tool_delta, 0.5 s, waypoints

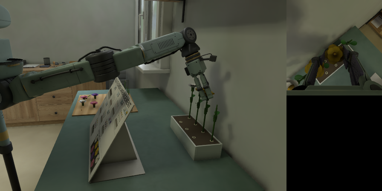R 273 223 736, 42 88 -22, -47 1 -88, 49. Base. Camera 465, 1 31 95, 100 -2 0

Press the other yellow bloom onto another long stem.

R493500513500500500491 B500500500
